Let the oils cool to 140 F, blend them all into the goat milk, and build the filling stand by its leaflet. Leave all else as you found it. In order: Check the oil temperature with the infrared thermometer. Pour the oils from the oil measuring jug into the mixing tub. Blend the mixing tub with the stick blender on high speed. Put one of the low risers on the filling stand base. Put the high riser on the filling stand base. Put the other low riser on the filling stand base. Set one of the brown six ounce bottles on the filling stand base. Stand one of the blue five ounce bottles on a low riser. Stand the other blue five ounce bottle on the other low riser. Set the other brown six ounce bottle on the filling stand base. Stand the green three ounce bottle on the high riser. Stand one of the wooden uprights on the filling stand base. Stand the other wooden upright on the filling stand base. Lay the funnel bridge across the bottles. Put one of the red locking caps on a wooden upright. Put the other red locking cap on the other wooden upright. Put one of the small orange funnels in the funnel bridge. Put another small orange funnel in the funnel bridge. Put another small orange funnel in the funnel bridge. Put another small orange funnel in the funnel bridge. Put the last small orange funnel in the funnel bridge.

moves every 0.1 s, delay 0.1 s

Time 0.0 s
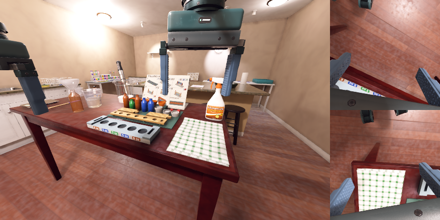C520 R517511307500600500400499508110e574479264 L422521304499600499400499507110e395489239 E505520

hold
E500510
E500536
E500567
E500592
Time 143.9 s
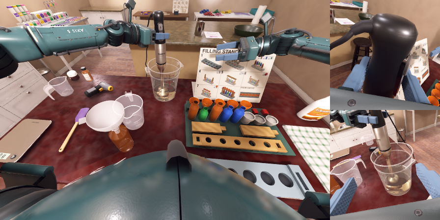C549 R555548375408526530532500595100e618525284 L503539393580517558559501419052e406523307 E505550

L513497498
L513497502
L511498505
L509499507
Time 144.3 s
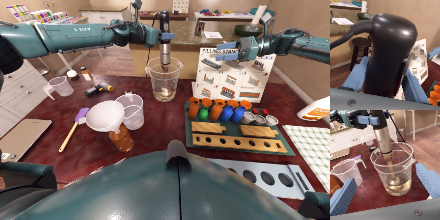C549 R555548375408526530532500595100e618525284 L508539394580517558559500419052e410522309 E505550

L507498509
L503498511
L500498512
L497498511
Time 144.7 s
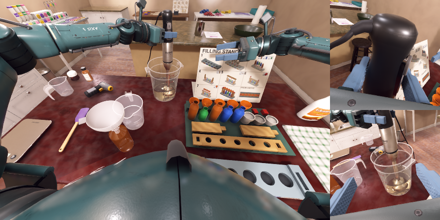C549 R555548375408526530532500595100e618525284 L511539398580518558559500419052e414523311 E505550

L494497510
L492498508
L489498506
L487498503
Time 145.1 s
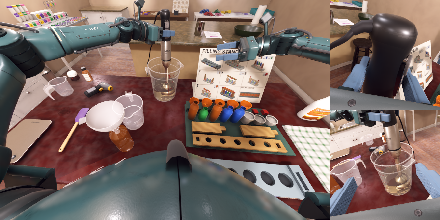C549 R555548375408526530532500595100e618525284 L508539403580518558559501419052e416526312 E505550

L487498500
L488497497
L489498494
L491498491
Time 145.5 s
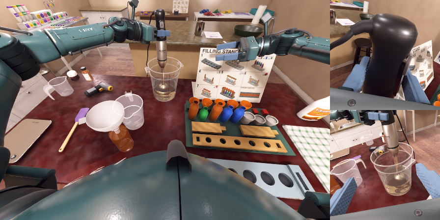C549 R555548375408526530532500595100e618525284 L502539403579518558559500419052e413527311 E505550

L493498488
L496498487
L499498487
L503497487
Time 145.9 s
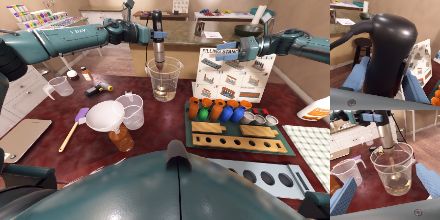C549 R555548375408526530532500595100e618525284 L500539398579517558559501419052e408526308 E505550

L505497488
L508498490
L510498492
L513498495
